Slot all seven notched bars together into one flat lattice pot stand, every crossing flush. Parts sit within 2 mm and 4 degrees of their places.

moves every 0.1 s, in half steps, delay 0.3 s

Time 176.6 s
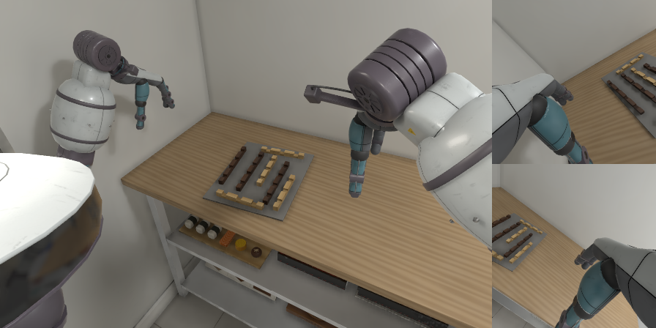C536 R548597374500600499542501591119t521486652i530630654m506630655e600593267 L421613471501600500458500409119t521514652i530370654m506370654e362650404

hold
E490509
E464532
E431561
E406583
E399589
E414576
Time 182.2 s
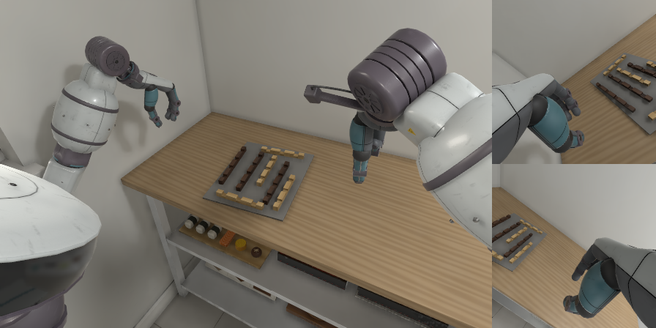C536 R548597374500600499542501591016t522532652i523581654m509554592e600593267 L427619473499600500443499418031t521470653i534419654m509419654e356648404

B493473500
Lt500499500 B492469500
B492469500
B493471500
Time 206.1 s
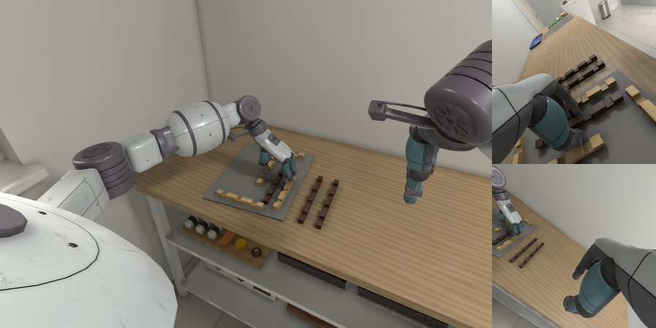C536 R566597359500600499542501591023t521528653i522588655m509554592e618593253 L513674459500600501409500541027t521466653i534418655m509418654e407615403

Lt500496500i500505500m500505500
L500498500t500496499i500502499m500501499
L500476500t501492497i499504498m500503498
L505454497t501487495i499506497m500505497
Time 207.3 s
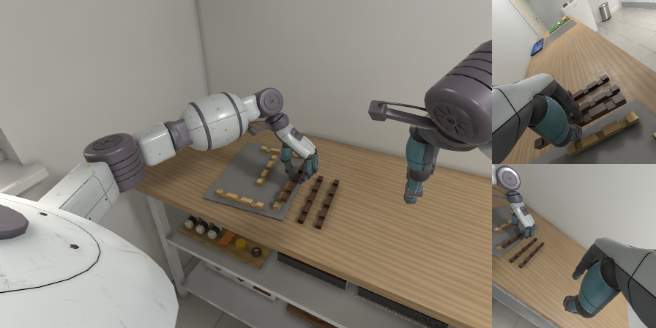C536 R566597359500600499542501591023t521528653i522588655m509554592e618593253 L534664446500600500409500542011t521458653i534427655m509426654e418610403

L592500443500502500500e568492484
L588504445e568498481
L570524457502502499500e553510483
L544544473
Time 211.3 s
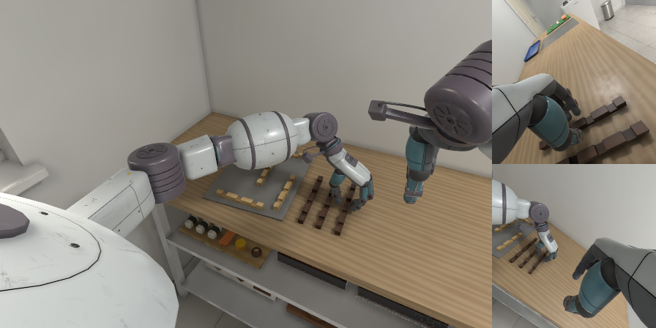C536 R566597359500600499542501591023t521528653i522588655m509554592e618593253 L564669427500600501409500541028t521466653i534418655m509418654e439612398

L388494532497502499500e400506517
L389498529e402504514
L390500528e405502510
L399498527e416500505
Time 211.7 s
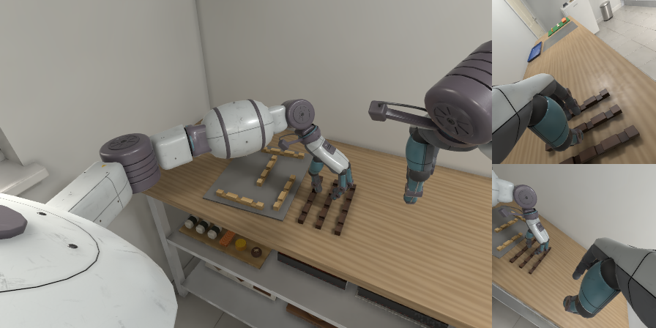C536 R565597359500600499542501591023t521528653i522588655m509554592e618593253 L543663432501600501409500541028t521466653i534418655m509418654e419610402

L409500524498502501500
L433510518
L458522512
L483516506
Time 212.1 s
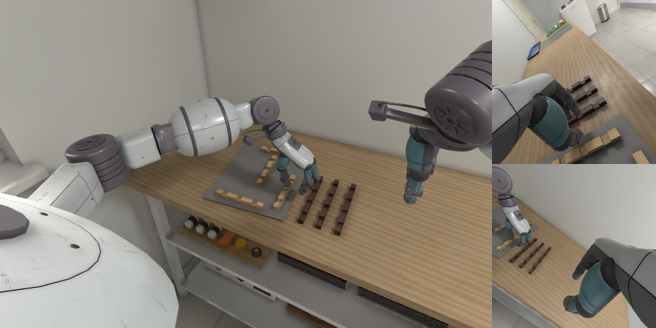C536 R566597359500600500542501591023t521528653i522588655m509554592e618593253 L522663438501600501409500542028t521466653i534418655m509418654e400610403

hold
L502500499
hold
L500504500498500501500
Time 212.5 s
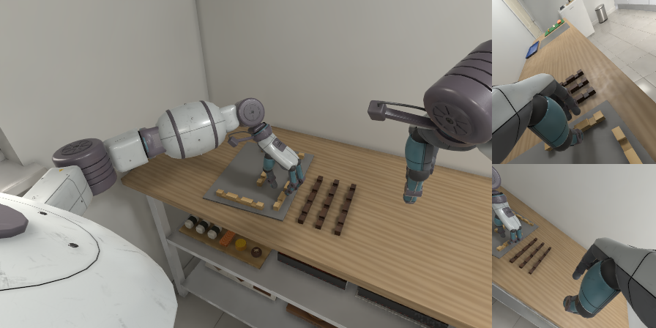C536 R566597359500600499542501591023t521528653i522588655m509554592e618593253 L516666439501600500409500542028t521466653i534418655m509418654e396612403

L502520499
L505536497
L503538498
L502528499e503504501
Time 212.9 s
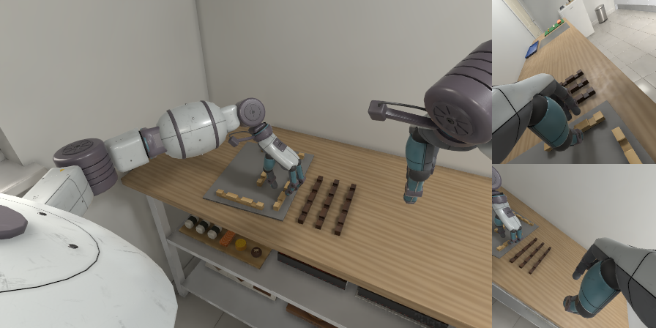C536 R565597359500600499542501591023t521528653i522588655m509554592e618593253 L516666439500600500409500542028t521466653i534418655m509418654e396612403

L500516500
hold
hold
hold
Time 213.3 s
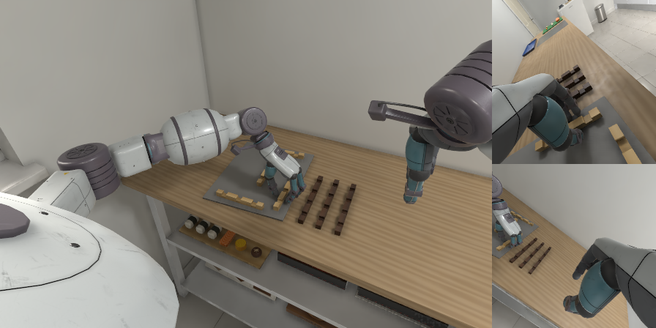C536 R566597359500600499542501591023t521528653i522588655m509554592e618593253 L517674439500600500410500543028t521466653i534418655m509418654e397615403

R501508516500502507500 L500504500t500498500i500502500m500501500
R499514533502504515500 Lt500494500i500506500m500505500
R499522548504506521500 L500504500t500491500i500509500m500508500
R500524557503508524500 Lt500490500i500506500m500510500
R499528562504508528500 Lt500496500i500506500m500505500
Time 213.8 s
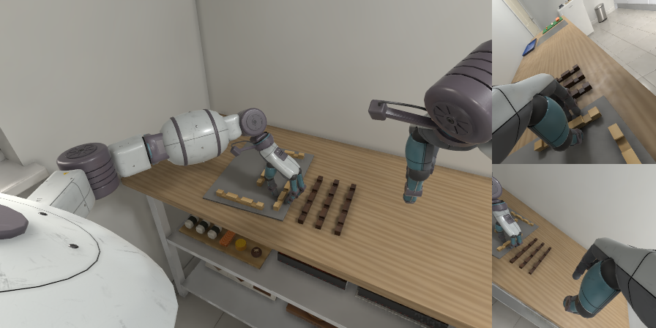C536 R565598360498600499542501591023t521528653i522588655m509554592e618594254 L517674439500600500409500542028t521466653i534418655m509418654e397615403

R498528565505508530500 L498496501t501500500i499502500m500500499
R498530565505508530500 L500472500t501495498i499504499m500501499
R501530566505508530500 L501444502498498501500t501489497i499504498m500504498
R500530564506508529500 L507430512486488500500t501486496i499506498m500506498
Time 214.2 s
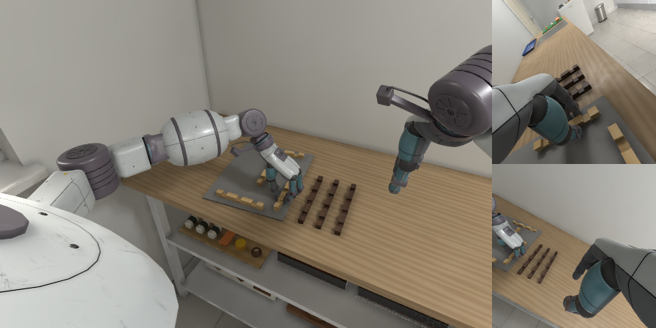C536 R564603372480598502546508588023t521528653i522588655m509554592e617598259 L517674439500600500409500542013t521459654i534425655m509426655e397615403

R497532563506510529500 L515434524471474499500i499506498
R498534565505510530500e493528523 L518452533461466498500i499507498m499506498e531492500
R499532567505508530500 L520468537456462497500e533498501
R498532565505508530500 L520478537456458497500
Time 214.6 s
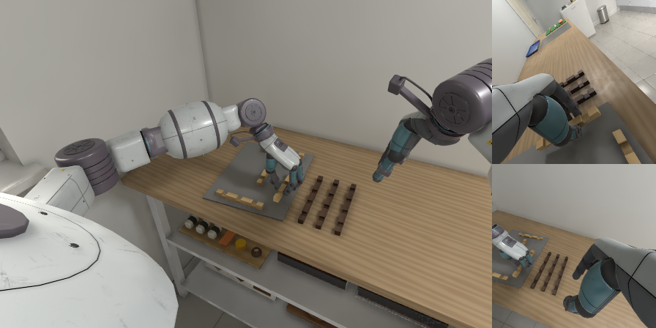C536 R563609386459591506548516586023t521528653i522588655m509554592e616605265 L517664440500600496408502539012t521458653i534426655m509425654e398612403

R497532563505510530500 L519478535456458497500
R497532563506510529500 L519476535456458497500
R498532565505510527500 L517478534456458497500
R496534566504510528500 L518478533457460499500
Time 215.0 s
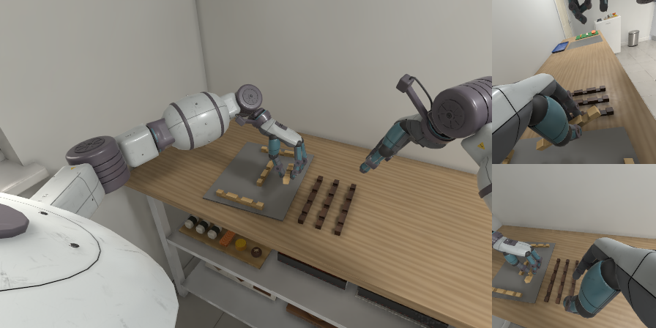C536 R562615400441580511549525583023t521528653i522588655m509554592e614611271 L522656446507594466401511511011t521458653i534427655m509426654e405612403

R495532564505510530500 L517480534457460499500
R497534563505510530500 L518480533456458497500e497508499
R497532563505510530500 L517480532456458497500
R492534564505508530500 L516478530457458496500
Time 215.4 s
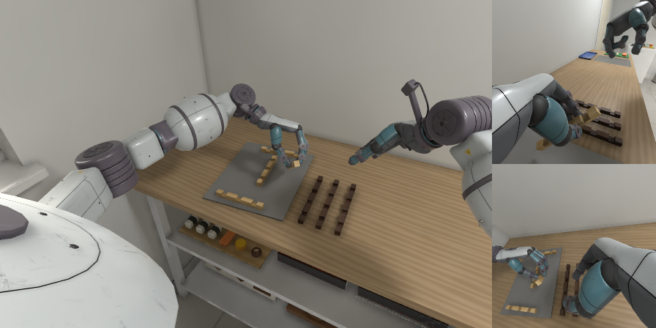C536 R560621414426565517548534581023t521528653i522588655m509554592e611619278 L526650452522578441403510477011t521458653i534427655m509426654e409615403

R492534564505510530500 L515480528457458496500
R495534564505510530500 L515482528456458497500
R495534564504510528500 L517480527456458497500e471502502
R492534564504510528500 L519480526457460499500
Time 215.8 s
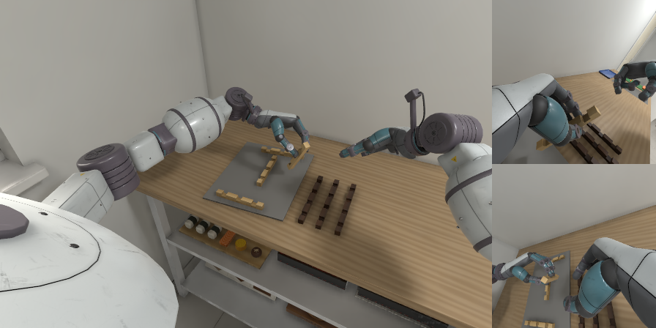C536 R559627428415547523545543579023t521528653i522588655m509554592e606628285 L531644459544555429415499447011t521458653i534427655m509426654e408617402

R492534564505510530500 L516478525457458499500
R493532561505510527500 L518478524456458497500
R493530556504508526500 L518478524456458497500
R493524549505508523500 L517480520458462498500
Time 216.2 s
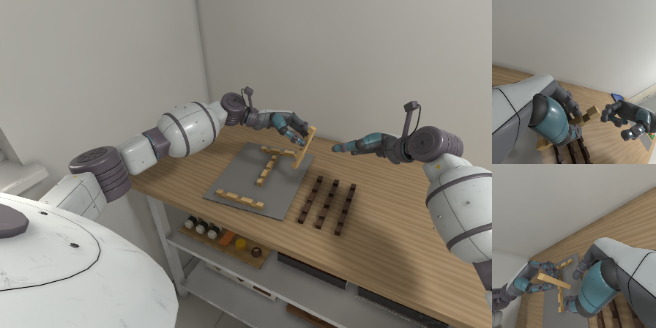C536 R557634442408527530539550577023t521528653i522588655m509554592e599637294 L535639465566531431434479428011t521458653i534427655m509426654e403618402

R495524541503508520500 L516480518464464499500e479464504
R497518533502506515500 L512486516471470499500e483462503
R497512525503504512500 L511486510478478499500e490466504
R497510514500504507500 L505496504488488500500e498484504
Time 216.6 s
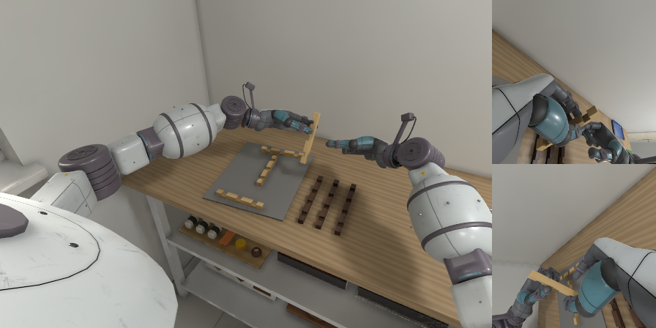C536 R556639455407508535533555576023t521528653i522588655m509554592e590645302 L540634471584509447456455422011t521458653i534427655m509426654e397615403

L501496502496496500500
hold
hold
hold
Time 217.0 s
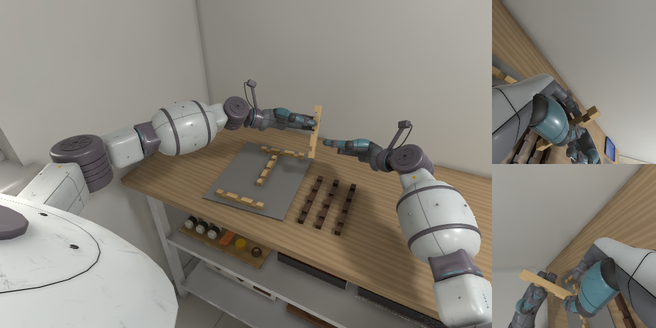C536 R555642460408499538530558576023t521528653i522588655m509554592e585648306 L542631474592500460468443425011t521458653i534427655m509426654e395609403

hold
R502500499
hold
L500500500
hold
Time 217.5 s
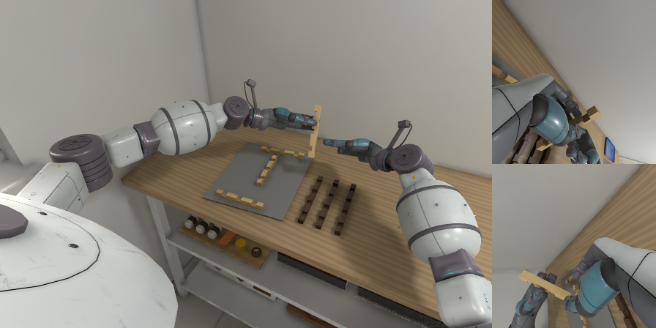C536 R555642460408499539531558576023t521528653i522588655m509554592e585648306 L542631474592500461468442425011t521458653i534427655m509426654e395609403

R501500502
hold
R489496502501500494500t500504500i501496500
R468492506502502487500t500507500i501492500
R455490511500502486500t500510500i501490500
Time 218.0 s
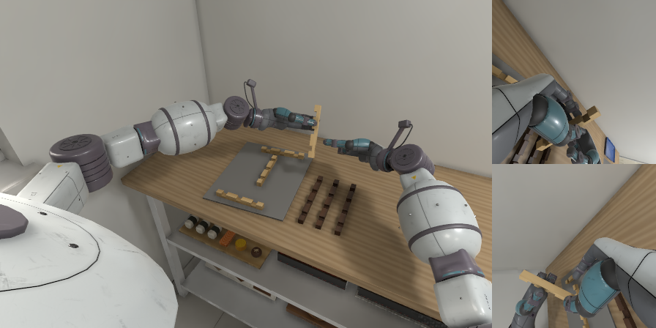C536 R555642460408499539531558576023t521528653i522588655m509554592e585648305 L542631474592500461468442425011t521458653i534427655m509426654e395609403

R453496515499502491500t500511500i501489500
R465500512500502496500t500510500i501489500
R484500508t500505500i501494500
Rt499500500i500499500
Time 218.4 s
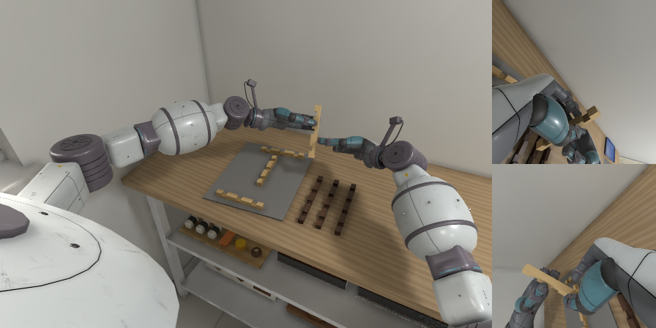C536 R550641462408505540536555576013t522534653i523581655m509554592e586646306 L542631474592500461468442425011t521458653i534427655m509426654e395609403

Rt500503499i501494498
R499500498t501508497i501490496m500500496
Rt502512496i502486495
Rm500500496
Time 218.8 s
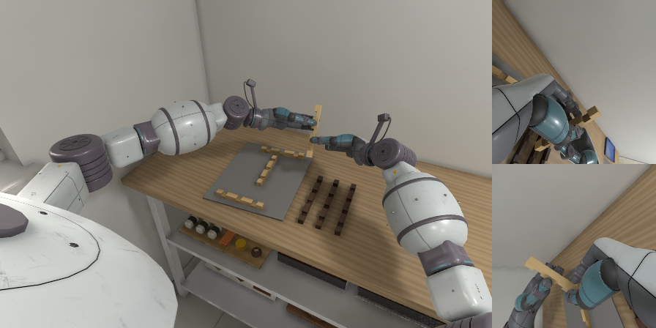C536 R545641463409507540537554575003t521541654i524575656m509554592e585646308 L542631474592500461468442425011t521458653i534427655m509426654e395609403

Rt501512497m500500496
Rm500500496
Rm500500496
Rm500500496
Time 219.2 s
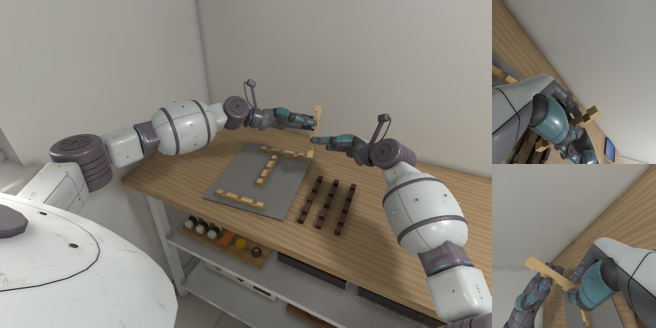C536 R545641463409507540537554575001t522542653i524573655m509554589e585646308 L542631474592500461468442425011t521458653i534427655m509426654e395609403

R500502500 Lt501494498i499503499m500503499
R500504500m500500496 L500504500t500501500i500501500m500501500
R500506500 L500506500i500499500m500499500
R500506500 L501506502
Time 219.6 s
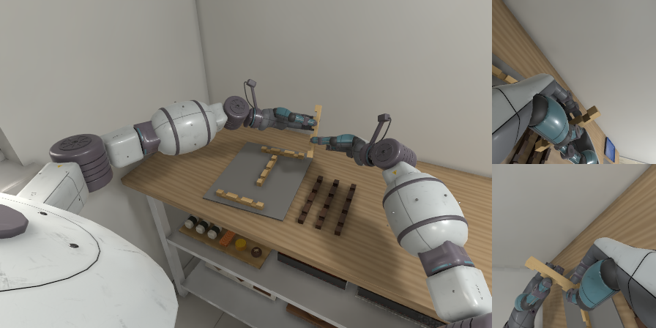C536 R545641463409507540537554575001t522542653i524573655m509555584e585646308 L542631474592500461468442425011t521458653i534427655m509426654e395609403

R511504491500498496500m500501498 L486506504501502502500t500500499i500498500m500498500
R532502475498496489500 L459506509505502504500t500501500i500498500
R537502458497494476500 L437508501514506515500t500504500i500495500m500495500e450476496
R519504448496488460500 L436514476527512528500t500506500i500493500m500494500e448444499
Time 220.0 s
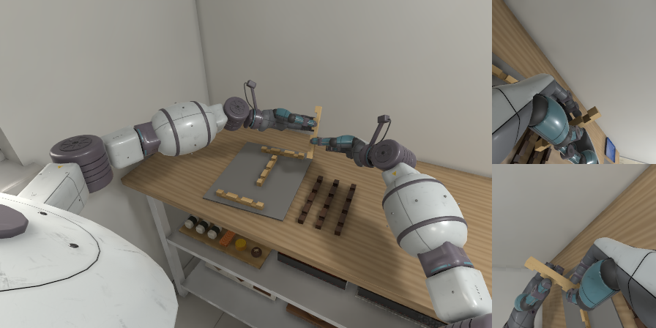C536 R545642463409507540537554575001t521542653i524573655m509555580e585646307 L542632474592501460468442425015t521460653i534425655m509425654e394610403

R502506442494484449500 L443514458534516535500e448426497
R499510442492484446500 L445520454536518539500t501503500m500497500e454424494
R498512444492484446500 L445522454535518542500
R495514447492484446500 L448526454535518542500
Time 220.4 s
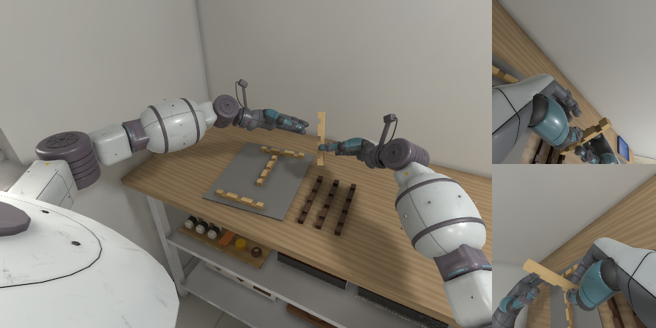C536 R551644456409523536542549576002t521542653i524573655m509556579e591642302 L531635473589514457470447420022t521463653i534421655m509421654e386605403

R494512445492484446500t503512496 L448524454535518542500
R493512443492482446500 L449522452535518542500e479420485
R491512444492482446500 L448522450537518541500e482416483
R491514444492484446500e517454489 L451524448538518542500e487424480
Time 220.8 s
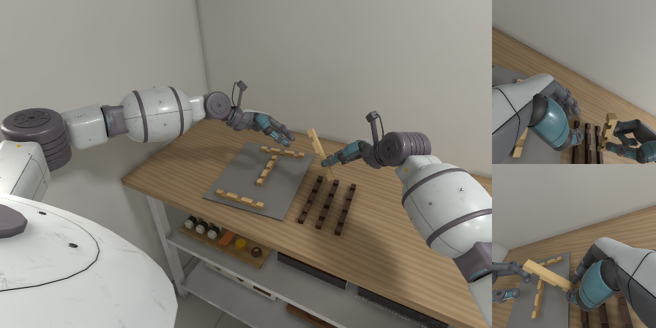C536 R551648443423558524550534580002t521542653i524573655m509556579e599632297 L520641463574550455473461412028t521466653i534418655m509418654e377589401

R491516444491484444500 L452526450536518543500e494432483
R491516444492484446500 L452524450535518542500e495444484
R488520444492484446500 L453528447535518542500e488470489
R487518445492484446500 L453528447535518542500e489488493
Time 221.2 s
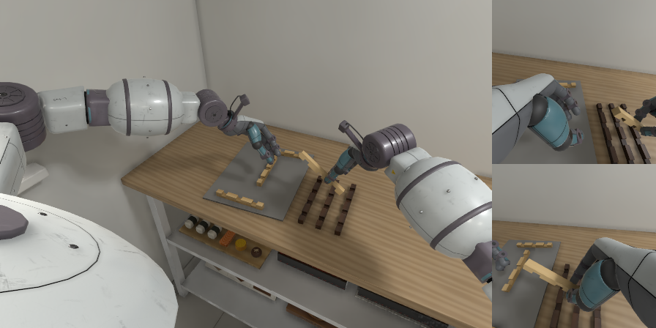C536 R550652430450585513551517584002t521542653i524573655m509556579e603623293 L508647452550579465470477407028t521466653i534418655m509418654e372573397

R488528454492486453500 L457530449534518540500e490508499
R492542468493490466500 L460532454531516535500e496506500
R496550482496494482500 L472538466521512527500
R499546491497498492500 L487544482511506514500
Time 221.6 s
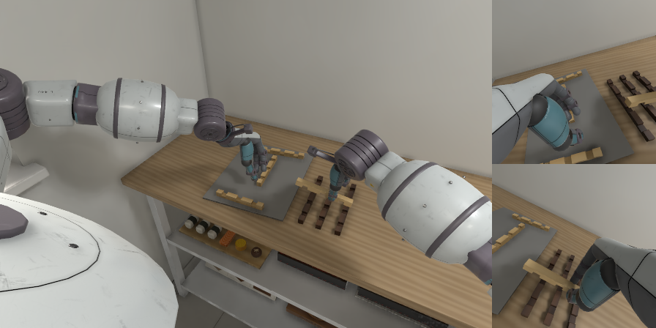C536 R550657416491599505543500590002t521542653i524573655m509556579e605616292 L495655440516598487461494408028t521466653i534418655m509418654e368566394

R502532499 L497540492504502507500
L500520500
hold
R499498498
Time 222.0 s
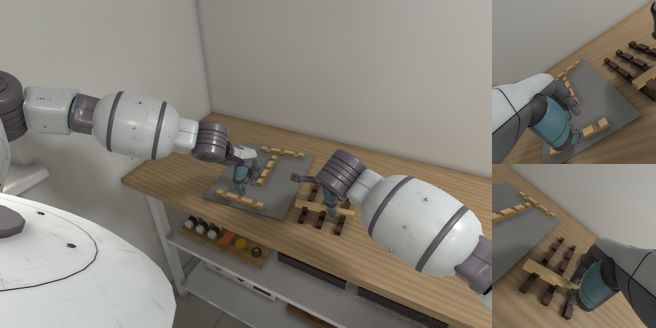C536 R550665412503600502540497592002t521542652i524573655m509556579e605617292 L489662435501600500455500411028t521466653i534418655m509418654e369567395

hold
hold
R496506498498504501500t504512497i502488497
R491512494497508502500
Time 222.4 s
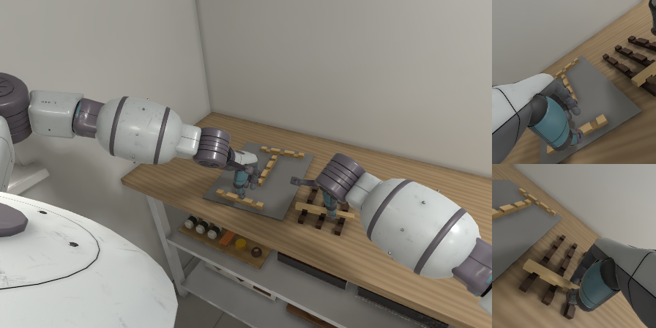C536 R550667412503600502540497592002t521542652i524573655m509556579e605618292 L489664435500600501455500411028t521466653i534418655m509418654e369568395

R491516494497508502500
R494516494497508502500
R495514496
R497512499
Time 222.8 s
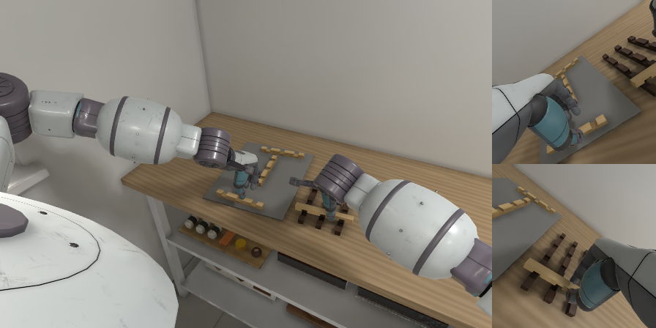C536 R549668412502600501543498590002t522542653i524573655m509556578e604619292 L489664435500600500455500411028t521466653i534418655m509418654e369568395

R500508500
hold
hold
hold
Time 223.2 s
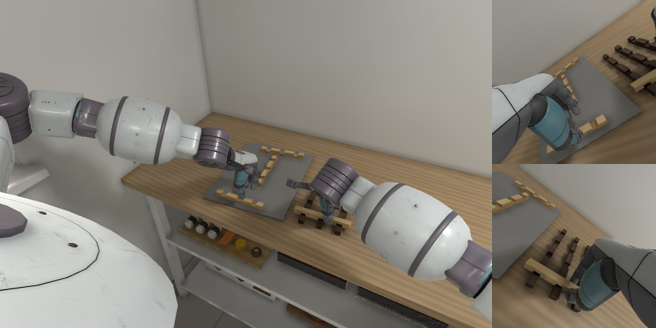C536 R548671411501600499546500589002t523542653i524573655m509556578e604620293 L489664435500600500455500411028t521466653i534418655m509418654e369568395

R500498500503498501500
R500498500504494500500
R502498499505492497500
R501500497503494498500
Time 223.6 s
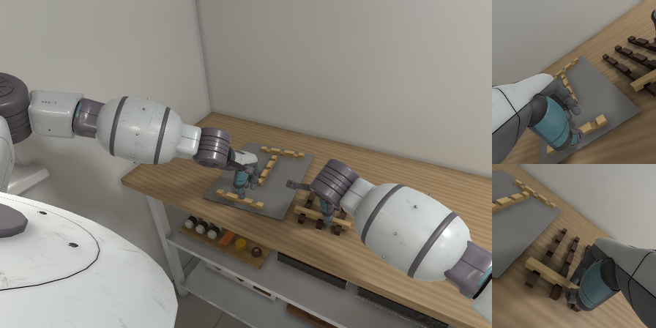C536 R548672411501600499546500589002t523542653i524573655m509556578e604620293 L489664435500600500455500411028t521466653i534418655m509418654e369568395

R499500498503496498500
R500500500t502511497i502487496
hold
R502500499501498502500
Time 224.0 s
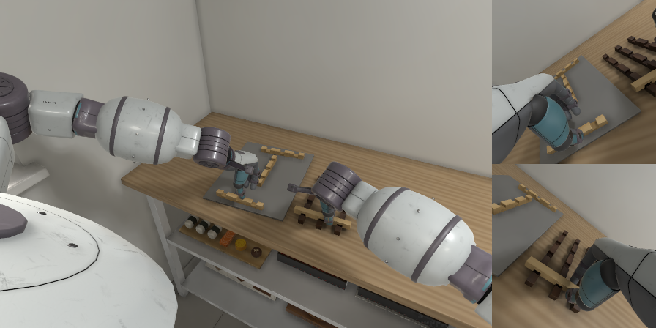C536 R548671411503600502542497591002t523542653i524573655m509556578e605621291 L489664435500600500455500411028t521466653i534418655m509418654e369568395

R500500500
R500500500500500500500
hold
hold
